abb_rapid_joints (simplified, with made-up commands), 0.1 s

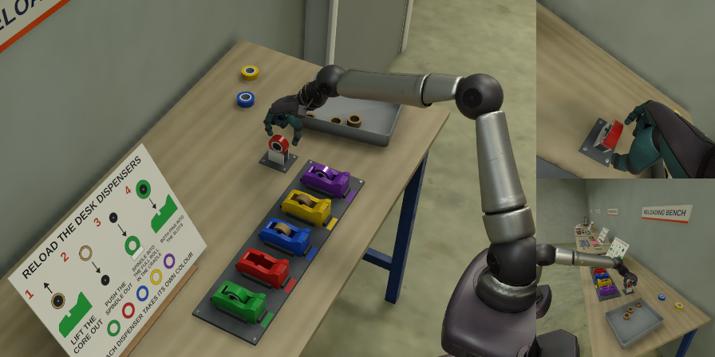R joints 42 46 44 70 -28 38 0, 702 -136 68, 0 7 -100, 100 -1 0, 37, tips 15 11 124, 15 82 125, 7 44 74, -10 40 66, -21 39 59. Torso joints 565. Base. Camera -3 1179 1440, 35 -61 -72, -87 -50 0
MoveAbsJ [42.1,46.2,44.4,70.3,-27.6,38.2,0.3], v10, fine, tool0;
g_MoveTo 36.8;
Set_thumb [14.7,11.2,124.4];
Set_index [14.9,82.2,125.4];
Set_middle [6.6,43.9,73.9];
Set_ring [-9.8,40.3,65.7];
Set_little [-21.4,39.0,59.3];
Set_torso [564.9];
Set_base [0.0,0.0,0.0];

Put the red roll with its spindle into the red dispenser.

MoveAbsJ [39.5,44.5,41.7,71.2,-30.2,37.4,1.9], v150, fine, tool0;
Set_thumb [14.8,11.3,124.5];
Set_index [14.5,82.4,125.0];
Set_middle [6.6,43.7,74.7];
Set_ring [-9.8,40.0,66.4];
Set_little [-21.2,39.0,59.3];
